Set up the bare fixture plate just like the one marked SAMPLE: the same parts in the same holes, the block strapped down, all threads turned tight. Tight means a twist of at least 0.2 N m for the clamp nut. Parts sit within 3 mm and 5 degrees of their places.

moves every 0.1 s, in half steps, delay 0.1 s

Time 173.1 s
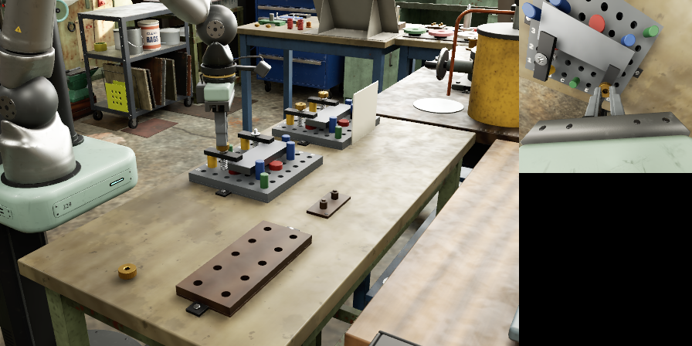C523 R479596522500600500484500401013e407483523

R502528500500618500500
R502528498500618500500
R502528498500616500500
R502528498500618500500
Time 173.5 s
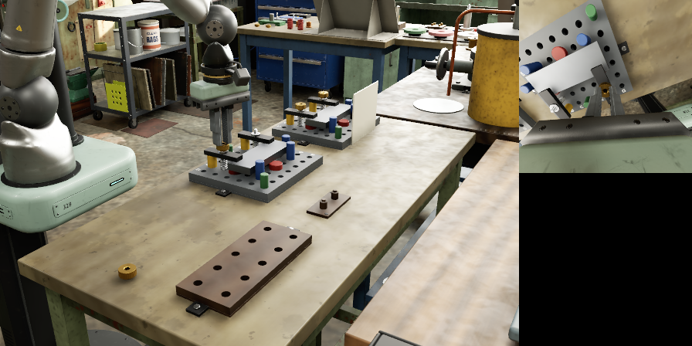C523 R479596522500600500414500449013e407483526

R502528498500618500500
R502528498500618500500
R500528500500618500500
R500528500500618500500
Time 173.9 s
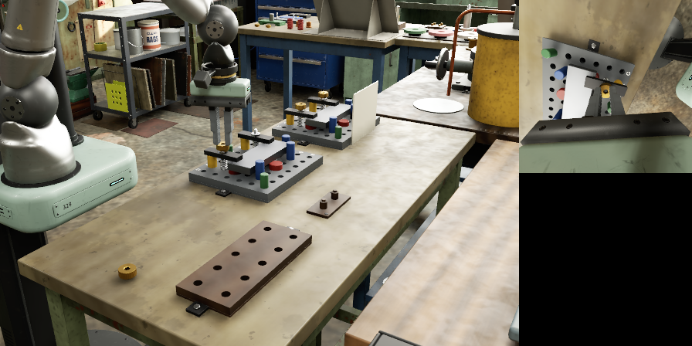C523 R479596521500600500406500533013e408483528

R500528500500618500500
R500528500500608500500
R502528502500592500500
R500528502500570500500
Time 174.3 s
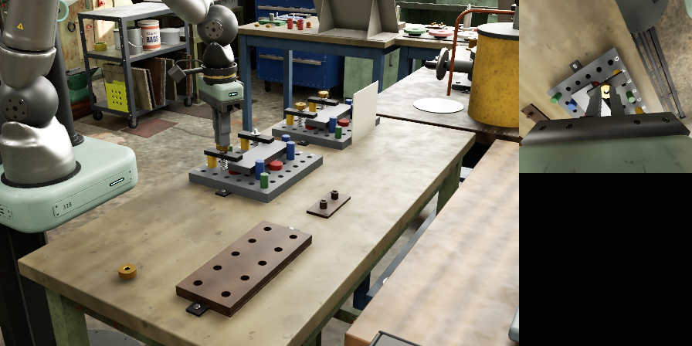C523 R479596521500600500459500591013e408483530

R502528502500552500500
R502528502500534500500
R502528502500522500500
hold
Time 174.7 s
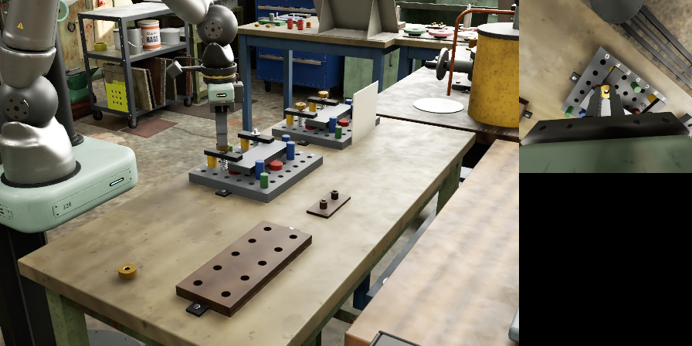C523 R479596521500600500490500600013e408483531

hold
R502520502
R502512502
R502504502
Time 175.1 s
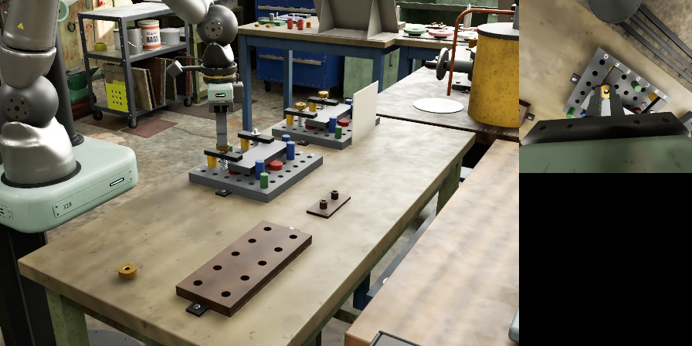C523 R479596521500600500492500600013e408483531

R502496502
hold
hold
R500500500
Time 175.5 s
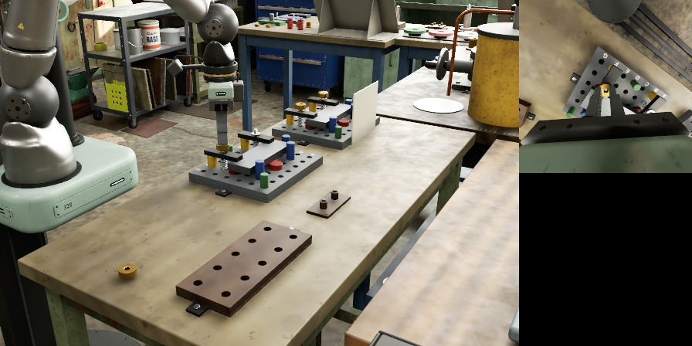C523 R479595521500600500493500600013e407483531

hold
R500498498
R496486488500492500500
R491474470500480500500
R480484443500458500500
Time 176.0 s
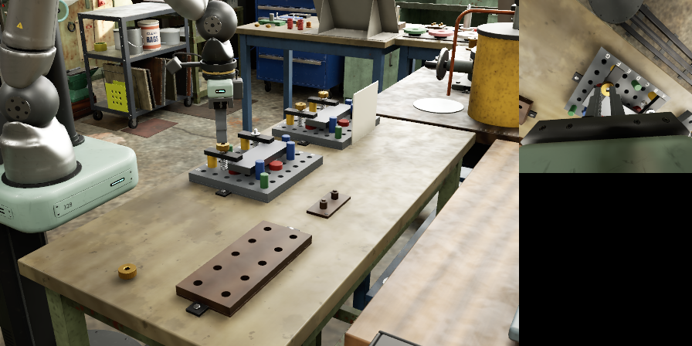C523 R479593520500600500489500599013e406483531

R473502417500438500538
R469510405500430500500
R469510403500430500500
R469512403500430500500
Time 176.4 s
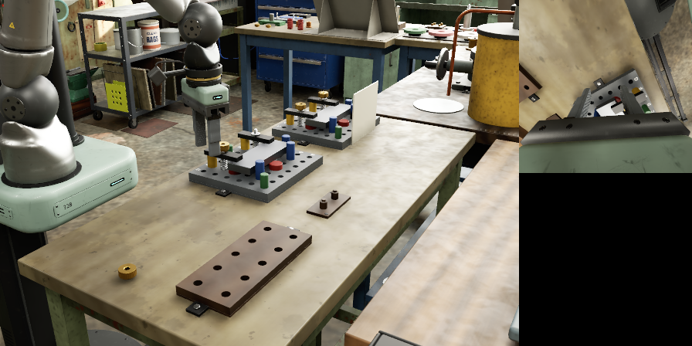C523 R472593501500600500445500584051e403482527

R467512403500428500500
R467512405498428500500
R469512405498428500500
R469512403500428500500
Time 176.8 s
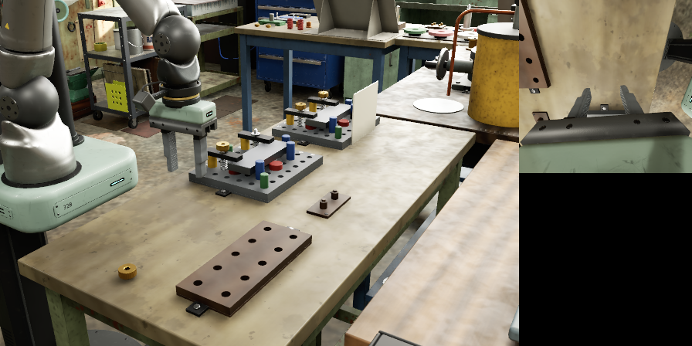C523 R464595480500600500410500543051e403483521

R469510403500428500500
R469512405498428500500
R469512405498428500500e506514448
R469510403498428500500
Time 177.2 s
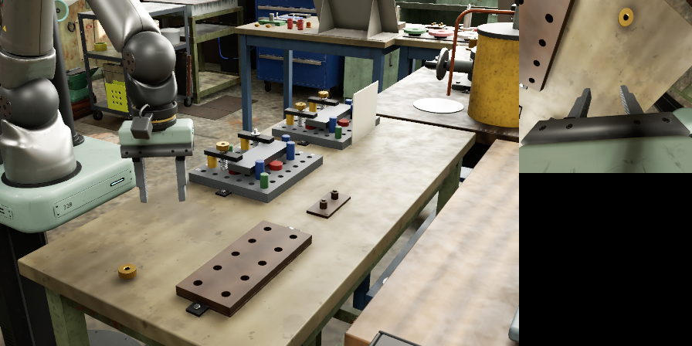C523 R457598459500600500401500489051e406485513

R469512403500428500500
R469516409500430500500
R471520417498438500500
R480526441498456500500
